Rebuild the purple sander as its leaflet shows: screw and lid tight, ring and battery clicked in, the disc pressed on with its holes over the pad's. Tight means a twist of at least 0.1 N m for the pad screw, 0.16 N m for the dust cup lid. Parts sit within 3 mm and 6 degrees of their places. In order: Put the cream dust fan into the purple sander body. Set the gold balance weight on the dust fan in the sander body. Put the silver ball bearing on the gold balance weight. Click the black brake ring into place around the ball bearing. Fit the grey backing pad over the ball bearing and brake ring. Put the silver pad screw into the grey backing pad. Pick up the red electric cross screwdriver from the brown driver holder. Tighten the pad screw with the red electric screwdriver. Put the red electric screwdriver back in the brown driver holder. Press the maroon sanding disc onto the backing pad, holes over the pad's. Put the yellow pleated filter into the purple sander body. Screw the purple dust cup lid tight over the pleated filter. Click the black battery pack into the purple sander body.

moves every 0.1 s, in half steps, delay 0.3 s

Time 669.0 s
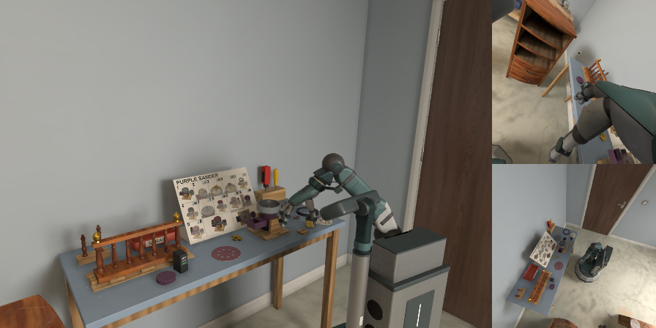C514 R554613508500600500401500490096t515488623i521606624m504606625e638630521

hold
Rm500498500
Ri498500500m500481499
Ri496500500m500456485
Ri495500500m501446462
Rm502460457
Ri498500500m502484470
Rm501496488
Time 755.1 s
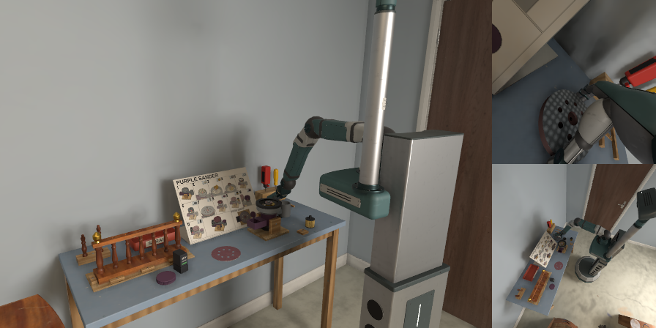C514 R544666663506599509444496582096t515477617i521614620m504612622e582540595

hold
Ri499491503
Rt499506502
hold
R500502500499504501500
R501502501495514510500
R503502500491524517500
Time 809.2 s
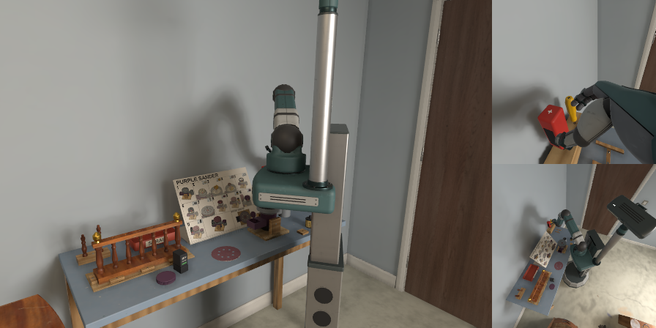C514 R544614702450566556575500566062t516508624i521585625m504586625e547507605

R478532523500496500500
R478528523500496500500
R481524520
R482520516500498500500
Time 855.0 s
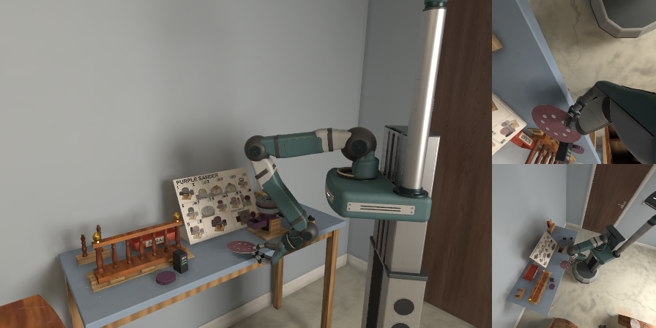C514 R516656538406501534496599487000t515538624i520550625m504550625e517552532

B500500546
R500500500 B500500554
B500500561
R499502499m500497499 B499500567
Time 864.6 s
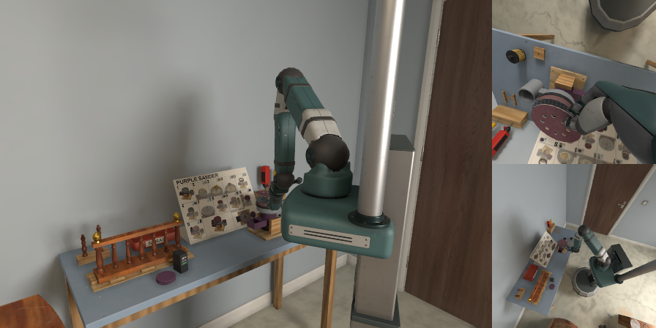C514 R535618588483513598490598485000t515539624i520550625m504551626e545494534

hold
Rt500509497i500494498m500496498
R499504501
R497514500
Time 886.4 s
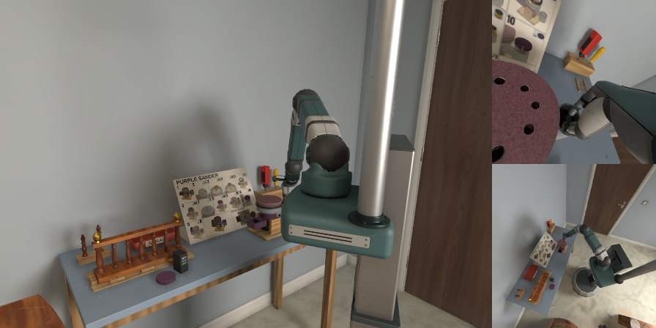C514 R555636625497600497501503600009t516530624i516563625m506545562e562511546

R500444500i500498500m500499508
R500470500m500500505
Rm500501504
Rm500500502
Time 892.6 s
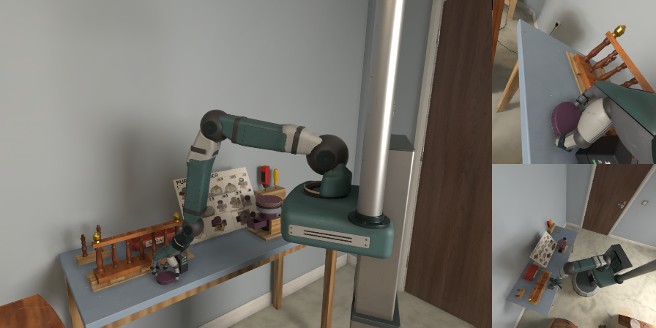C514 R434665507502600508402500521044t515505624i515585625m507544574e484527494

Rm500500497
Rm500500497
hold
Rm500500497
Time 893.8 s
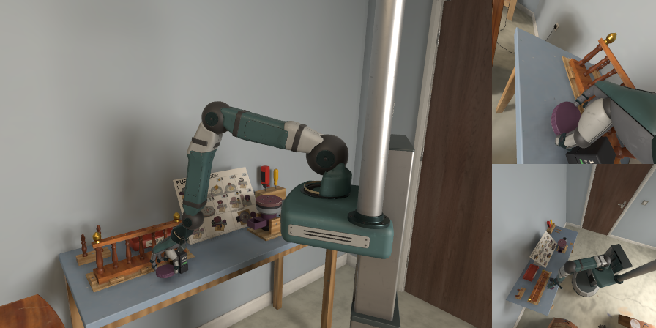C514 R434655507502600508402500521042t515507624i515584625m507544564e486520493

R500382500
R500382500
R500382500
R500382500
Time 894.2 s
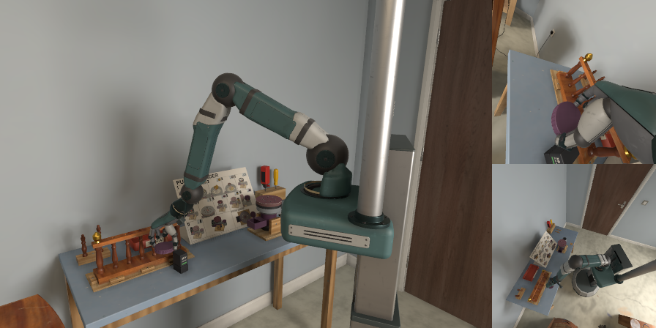C514 R435632507501600508402500521043t515507624i515584625m507545562e494500491

R499382501
R499382501
R504384504500502500500
R511386509500504500500
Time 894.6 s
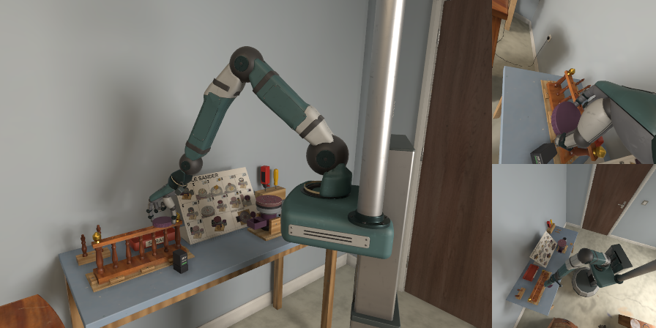C514 R435607507502600508402500521043t515507624i515584625m507545562e507482486

R527398527499508499500
R550418549499514499500
R567448568500518500500
R578474580500522500500
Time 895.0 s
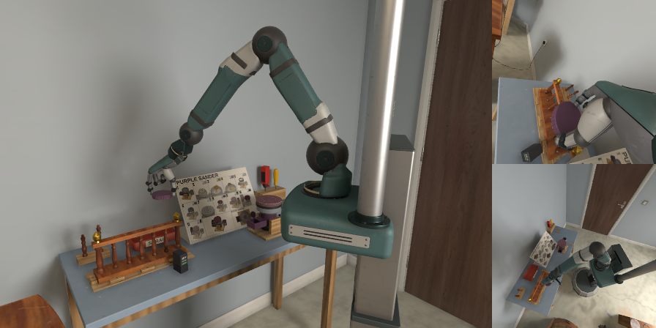C514 R436582509501600508403499523043t515507624i515584625m507545562e523470481

R584492583501524499500
R586500586501526499500
R588502588501526499500
R588502588500528500500
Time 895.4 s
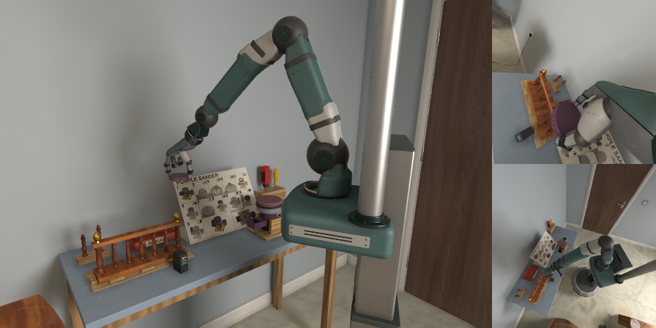C514 R450573522502600507407500536043t515507624i515584625m507545562e536464481

R589502589500528500500
R589502589500528497500
R590500591501528499500
R592500590501530499500
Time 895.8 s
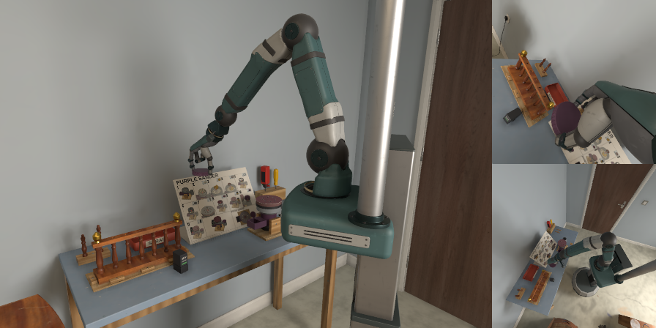C514 R467573539504600506415500553043t515507624i515584625m507545562e543462483

R592502590501530499500
R592502590501528499500
R592502590501528499500
R592502590501528499500
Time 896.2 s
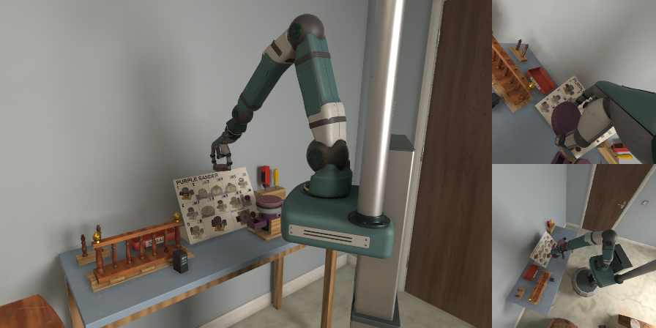C514 R485573556505600505428500570043t515507624i515584625m507545562e548462485

R592502590501528499500
R590500588501526499500
R590500588501526499500
R592502587501524499500
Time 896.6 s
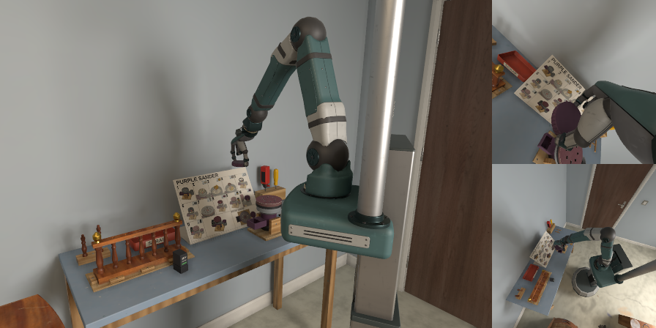C514 R503573574506600504443500582043t515507624i515584625m507545562e551462490

R593502588501524499500
R593502588501522499500
R592502587501522499500
R592502587500522500500
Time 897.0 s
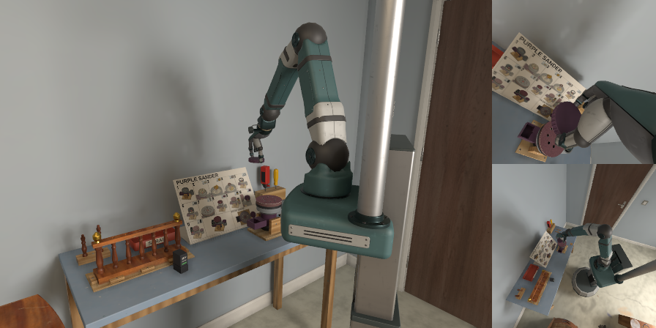C514 R520573591507600503459500591043t515507624i515584625m507545562e553465498

R592506587500520500500
R591514585501518499500
R581538575501516499500
R566568561501512499500
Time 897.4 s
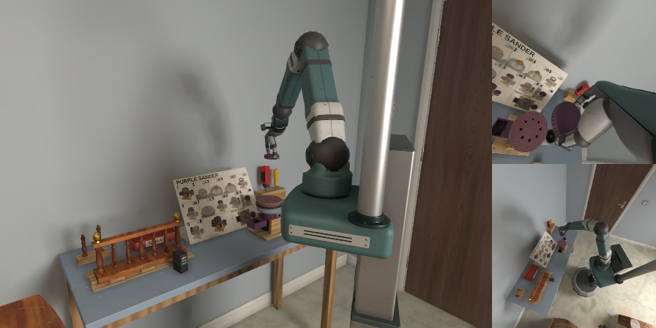C514 R538573609507600501474501597043t515507624i515584625m507545562e556469508

R543594542501508499500
R523612522
R510618508
R503620500
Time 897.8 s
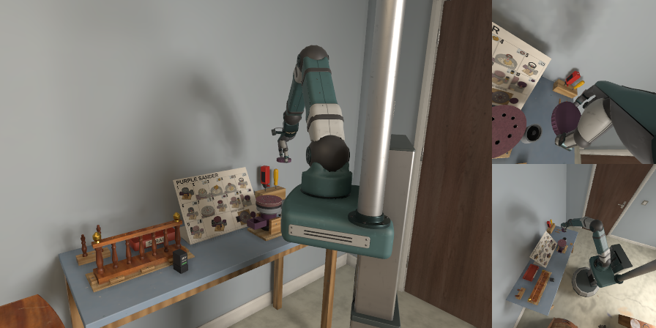C514 R553582623508600500484501599043t515507624i515584625m507545562e560477521

R501618499
R500620500
R500610500
R499596499
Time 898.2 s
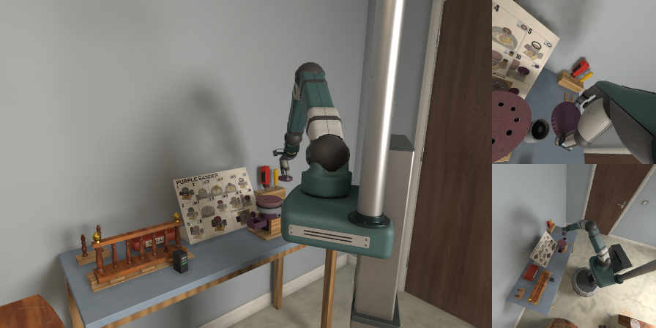C514 R554607625508600500485501599043t515507624i515584625m507545562e561489533

R499566499
R499530499
R500506500
hold
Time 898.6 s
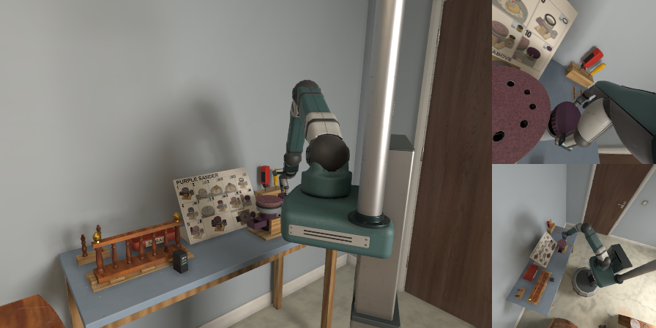C514 R555628625508600500485501599043t515507624i515584625m507545562e561503543

hold
hold
R500508500
R500516500
R501518501
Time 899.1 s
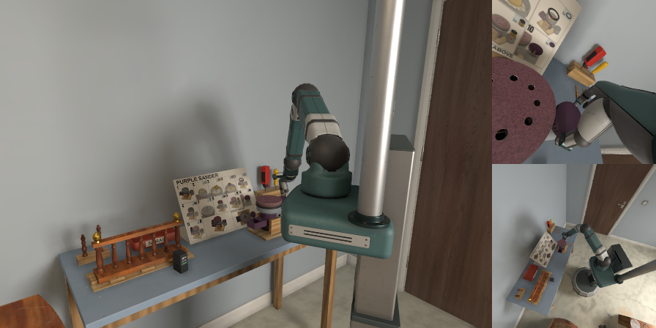C514 R554630625508600501485500599043t515507624i515584625m507545562e561506544

R501516501
R500514500
R499512499t502514499i500486499
hold
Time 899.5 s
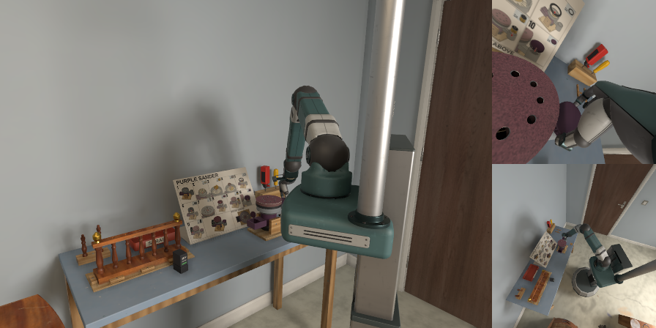C514 R555633625508600501485500599043t515507624i515584625m507545562e561508545

R500502500
hold
hold
Rt501507500i501493500
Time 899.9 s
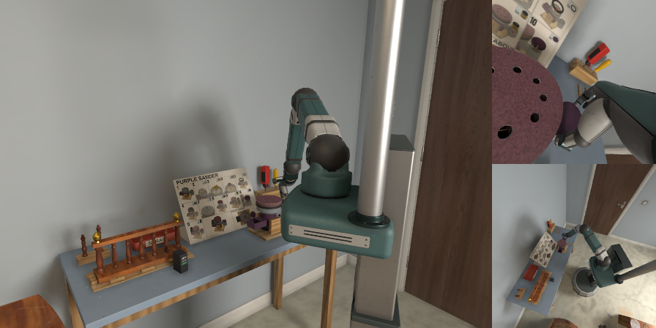C514 R555635625508600501485500599043t516507624i514584625m507545562e561510546

Rt499500500i501500500
Rt500498500i500502500
Rt500496500i500504500
Rt500494500i500507500m500499503
Rm500499507
Rt499499500m500498507
Rm500500506
R501490501503504503500m500500505
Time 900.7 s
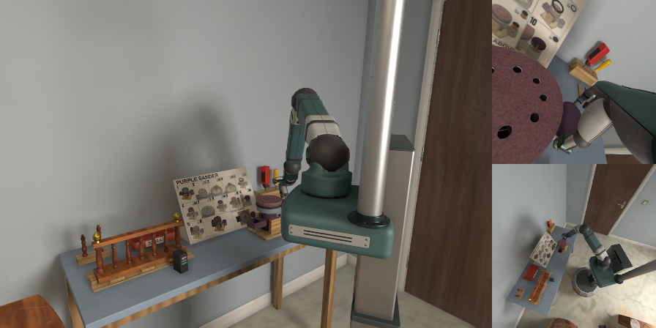C514 R555635625508600501485500599051t516501624i515591625m507544564e561510546

R506472503504510507500
R514466506508522515500
R522476510513534523500m500500501
R529488511517542531500
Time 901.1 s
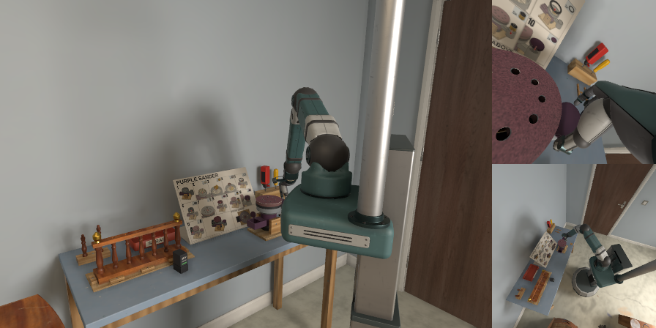C514 R555634625507600502487499599052t515501624i515593625m507543572e561510546

R532490514518544535500
R529496511517540533500
R524506508516532526500
R510512502510518518500
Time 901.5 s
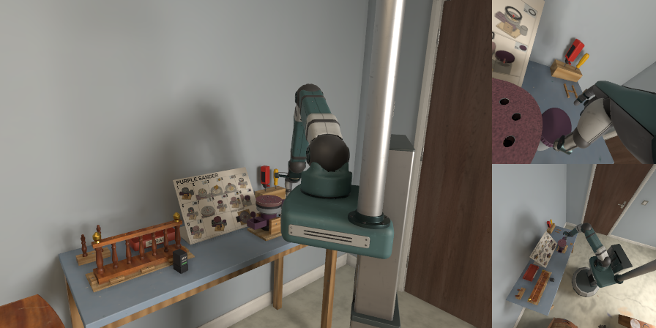C514 R559629628491599512513490599052t515501624i515593625m507543574e563507545

R490512495
R473508494501496501500
R463506501500494500500
R461506514500492500500t501500500
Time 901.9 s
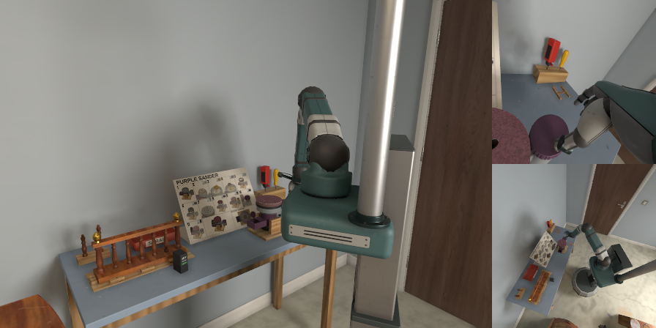C514 R562630629477595523533485593052t515501624i515593625m507543574e566509546

R466506525
R478506536500496500500
R494506541t501503501
R511504542501500499500t500504501
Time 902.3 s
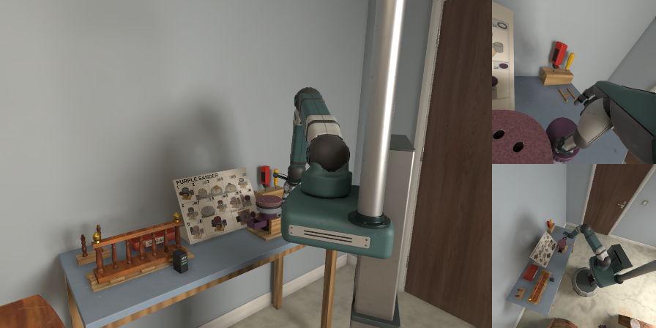C514 R554630630476595522530485594054t514499624i515593625m507543574e563510546

R525504534501504499500t500506501
R537504523501506499500t498506501
R544506506501506499500t498506500
R544504492501506499500t496505500
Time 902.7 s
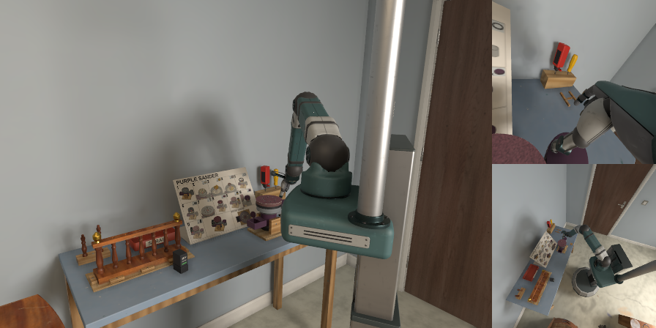C514 R554631638476595522529486595055t517498624i515593625m507543574e562514548

R539504478501506499500t495504500
R528504469
R515506460t495500500
R499506457t494498499
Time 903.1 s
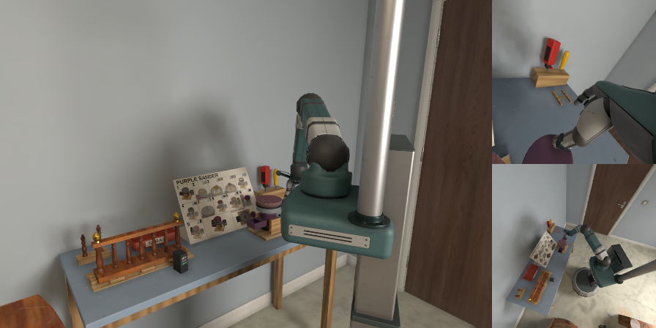C514 R562631639477594523534486593049t518504625i515593625m507543574e566515548

R482506462499496499500t494496499
R469506472499494499500t494494499
R460506485499492499500t496492499
R457506501501492499500t498491499
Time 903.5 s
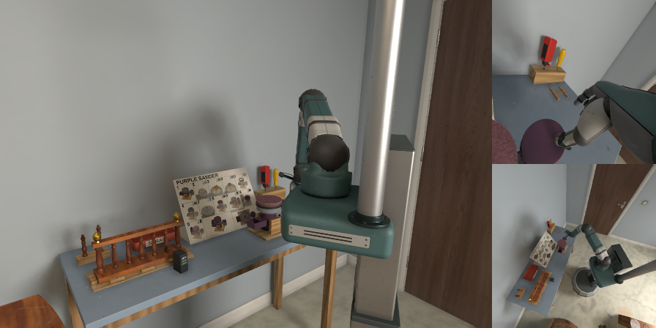C514 R563631632477594524535485592045t516508625i515593625m507543574e567511547

R460508515501492499500t500491500
R470508527500494500500
R481508536t502496500
R498508540t503499500
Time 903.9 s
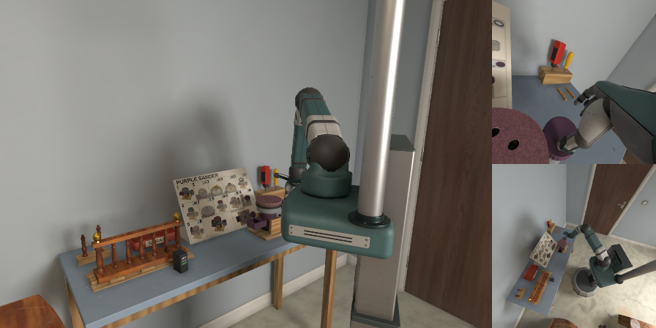C514 R556631630476594523530485594050t511502624i515593625m507543574e564510546

R515508538501502499500t503502500
R531506531501504499500t502505501
R542506519501506499500t500506501
R545504502503506500500t498507501
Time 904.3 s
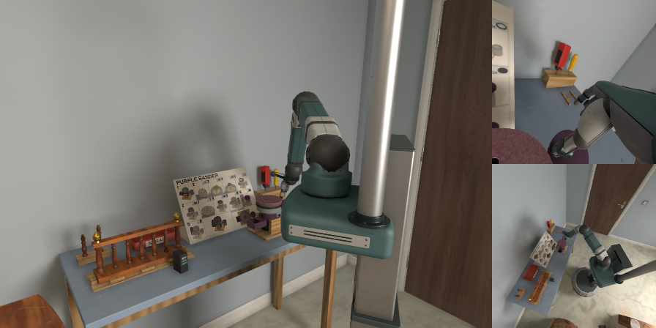C514 R553631637476595521529486595059t515494623i515593625m507543574e562514547

R542504487503506500500t496508501
R535506473501504499500t495507500
R524506464501502499500t494505500
R509506459t493503500
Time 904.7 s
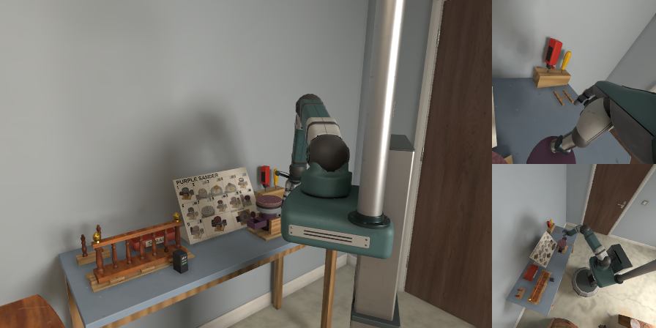C514 R560631640477595523533486593054t519498624i515593625m507543574e565516548

R492506459500498497500t492499500
R478506466500494497500
R466506477499492499500t494494499
R459506491499492499500t495492499
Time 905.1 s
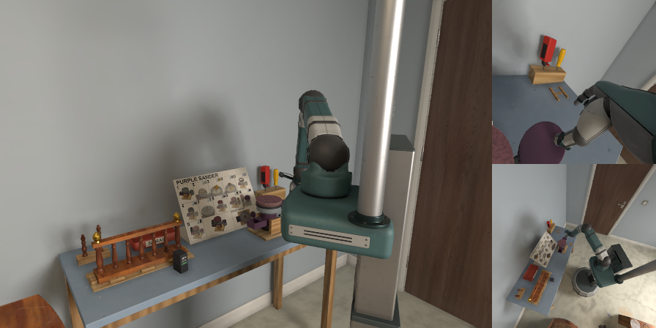C514 R564631633477594524536485592045t517508625i515593625m507543574e567512547

R459508505500492500500t497490499
R464508519501494499500t500491499
R472508531500494500500t502493500
R483508529t503495500
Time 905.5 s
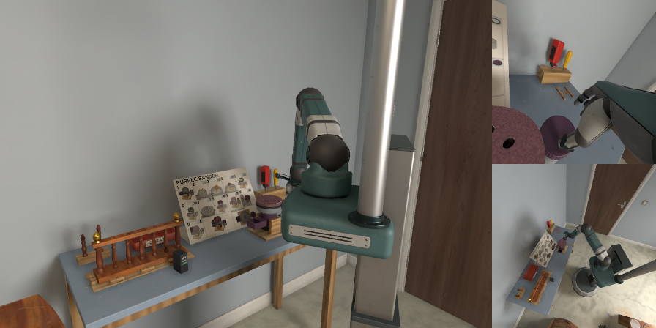C514 R557631630477595522531485594047t511506624i515593625m507543574e564510546

R494508517t504499500
R498506504t505501500
Rt505503501
Rt505503501
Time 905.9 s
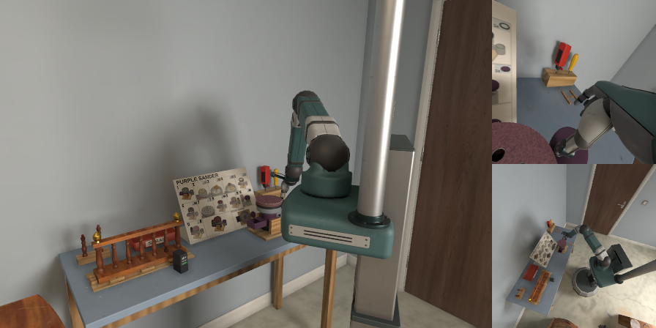C514 R552631635476595521528486595057t511496623i515593625m507543574e562513547

R501500499502496496500
R502488496502492490500t504502501
R500484492501482480500t502502501
R501490486499468466500t499501500
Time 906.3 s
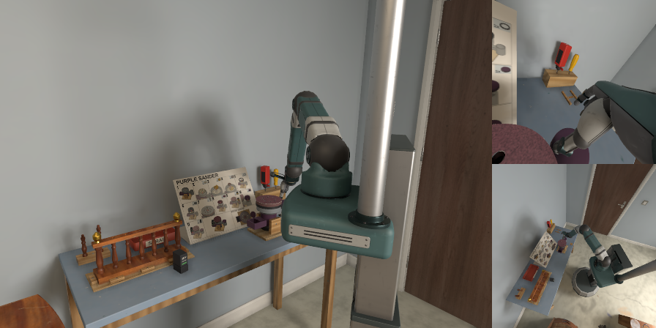C514 R552631635476595521528486595054t514498624i515593625m507543574e561513547

R500498482496460457500
R498502480498456456500
R497504479498456456500t499500500
R498502477498456456500
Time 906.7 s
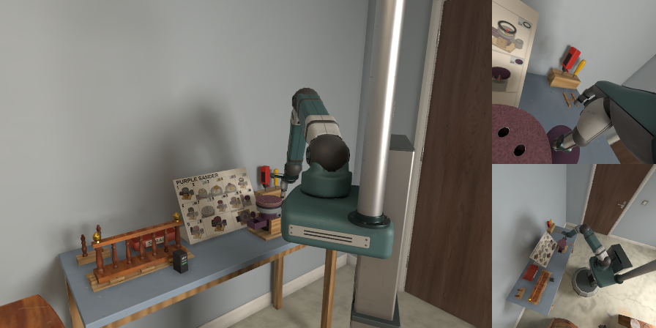C514 R553629633490598518509482598052t516500625i515593625m507543574e561510546

R498502477496456457500
R498504477498454456500
R500510479498458462500
R500518482499466469500
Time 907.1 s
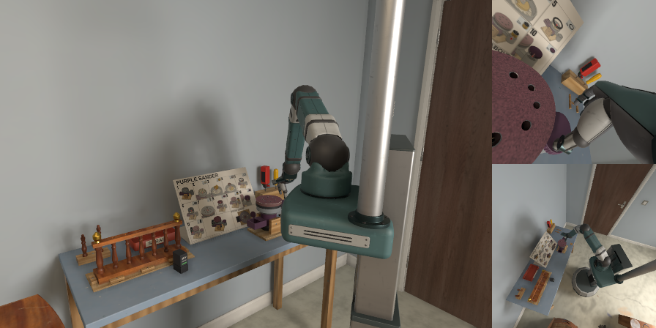C514 R553630628516597518472487595052t515500624i515593625m507543574e560508545

R501526489500478479500
R500532494499490490500
R500526500t500504500i501494500
R500514500
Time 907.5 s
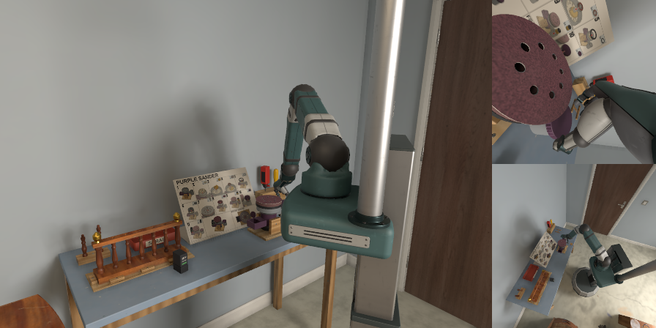C514 R554632624534591524446498584052t515500625i515593625m507543574e558507545

Rt500504500i500494500
Rt500504500i500499500
Rt500504500
Rt500504500
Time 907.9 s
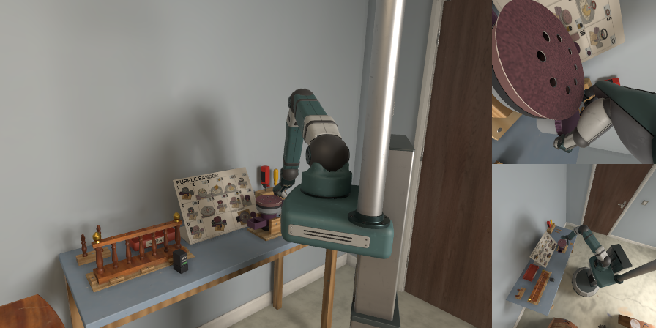C514 R554637624536590525443500583046t515504624i515588625m507543574e558511546

Rt500504500
Ri500494500
Rt500508500i500488500m500500497
Rt500512500i501484500
Rm500500497
Rt500513499m500500497
Ri501485499m500500497
Rm500500497
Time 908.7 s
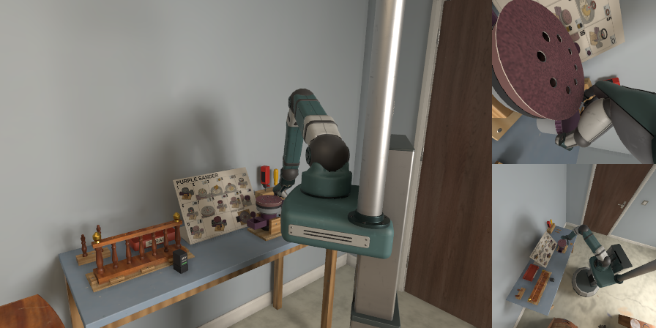C514 R554637624536590525444500583042t515508625i515587625m507543571e558511546

Rm500500497
R500498500498504504500
R501498501494512511500m500500497
R501498501489518515500
R503498503489522518500
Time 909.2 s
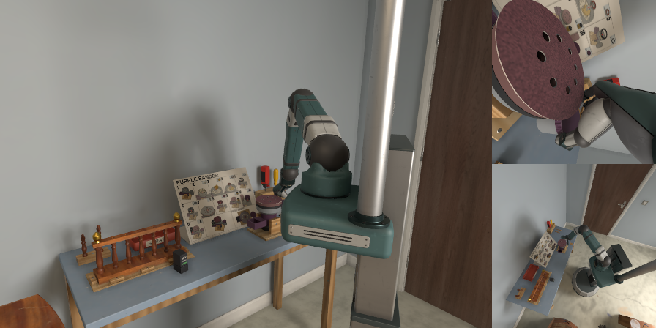C514 R554637624536590525444500583042t515508624i515586625m507543567e558511546

R503498503492524518500m500501499
R504498502492524518500
R504498502492524518500
R504498502494524517500
